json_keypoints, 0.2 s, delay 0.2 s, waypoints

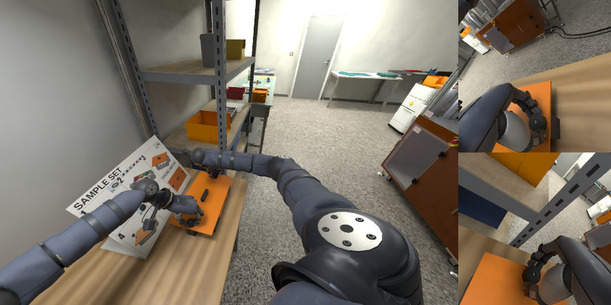R 607 -375 72, 0 0 -100, 33 -94 0, 25, tips 15 26 124, 24 66 125, 6 67 125, -10 43 56, -22 42 51. L 455 -149 73, 0 0 -100, 46 89 0, 25, tips 14 -27 124, 23 -66 125, 6 -67 125, -10 -42 56, -22 -41 51. Base. Head -41 36. Camera 118 -56 637, 61 -53 -59, -65 -76 0
{"right": {"points": [606.7, -374.6, 191.9, 599.4, -353.4, 71.9, 614.5, -395.8, 71.9], "thumb": [15.3, 26.5, 124.2], "index": [23.6, 65.8, 125.2], "middle": [6.0, 67.2, 125.2], "ring": [-10.0, 42.6, 56.1], "little": [-21.8, 41.9, 51.2]}, "left": {"points": [455.6, -149.9, 192.6, 465.7, -129.5, 72.7, 445.0, -169.2, 72.6], "thumb": [14.3, -27.1, 124.4], "index": [23.3, -66.5, 125.3], "middle": [5.6, -67.3, 124.9], "ring": [-9.9, -42.1, 56.2], "little": [-21.7, -41.4, 50.9]}, "base": [0.0, 0.0, 0.000], "head": [-0.707, 0.630]}

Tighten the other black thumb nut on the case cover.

{"right": {"points": [605.5, -374.8, 191.8, 604.2, -360.0, 71.8, 607.1, -389.8, 71.8], "thumb": [16.0, 38.7, 121.1], "index": [22.6, 61.8, 124.2], "middle": [5.9, 61.8, 123.2], "ring": [-10.1, 43.1, 55.7], "little": [-21.2, 41.1, 51.3]}, "left": {"points": [454.6, -150.4, 193.5, 463.4, -139.6, 73.4, 443.8, -161.4, 73.6], "thumb": [15.3, -40.1, 120.4], "index": [23.3, -60.4, 123.2], "middle": [5.8, -62.0, 123.1], "ring": [-10.0, -42.4, 56.2], "little": [-21.0, -40.6, 51.3]}, "base": [-0.2, 0.0, -0.001]}
